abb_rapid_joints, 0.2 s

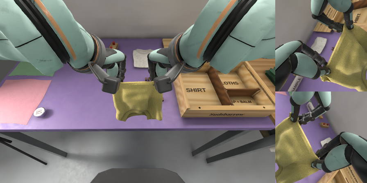R joints 99 56 -55 137 112 -109 113, 369 -47 267, 0 0 -100, 90 43 0, 2, tips 13 28 105, 18 43 106, 3 43 106. L joints 98 56 -53 138 113 -112 115, 368 51 267, 0 0 -100, -91 41 0, 0, tips 14 -32 105, 17 -45 106, 3 -42 105. Torso joints 222. Base. Head 0 45. Camera 151 0 516, 59 0 -81, 0 -100 0
T_ROB_R: MoveAbsJ [99.2,56.0,-54.6,137.1,112.1,-109.0,113.2], vmax, fine, tool0;
T_ROB_R: g_MoveTo 2.2;
T_ROB_R: Set_thumb [12.7,28.3,105.2];
T_ROB_R: Set_index [18.4,42.7,105.7];
T_ROB_R: Set_middle [2.9,43.5,105.8];
T_ROB_L: MoveAbsJ [98.0,55.6,-53.1,137.6,113.1,-111.7,115.2], vmax, fine, tool0;
T_ROB_L: g_MoveTo 0.0;
T_ROB_L: Set_thumb [14.3,-32.2,104.8];
T_ROB_L: Set_index [17.4,-45.1,106.1];
T_ROB_L: Set_middle [2.8,-41.9,105.4];
Set_torso [222.1];
Set_base [0.0,0.0,0.0];
Set_head [0.0,45.0];

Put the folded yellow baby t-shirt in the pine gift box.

T_ROB_R: g_MoveTo 0.0;
T_ROB_R: Set_thumb [17.4,64.9,85.7];
T_ROB_R: Set_index [14.7,18.0,91.4];
T_ROB_R: Set_middle [4.4,31.4,98.7];
T_ROB_L: MoveAbsJ [97.9,55.6,-53.1,137.6,113.1,-111.7,115.1], vmax, fine, tool0;
T_ROB_L: Set_thumb [17.4,-65.4,86.1];
T_ROB_L: Set_index [15.6,-21.4,92.9];
T_ROB_L: Set_middle [4.1,-30.5,98.9];
Set_base [0.1,-62.0,0.0];
Set_head [0.1,45.0];
